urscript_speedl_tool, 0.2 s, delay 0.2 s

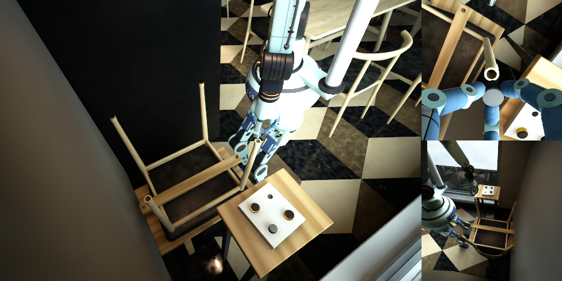R 156 585 493, 0 100 -1, 50 0 -86, 19, tips 0 -17 146, 17 10 146, -14 8 146. Base. Camera 740, -2 79 61, 100 2 0

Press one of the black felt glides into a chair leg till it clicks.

speedl(in_tool([-0.002, -0.002, 0.027, 0.00, 0.00, 0.00]), a=5)
rq_move(247)
set_thumb([0.000, 0.000, 0.000])
set_index([0.000, 0.000, 0.000])
set_middle([0.000, 0.000, 0.000])
set_base([0.000, 0.000, 0.00])
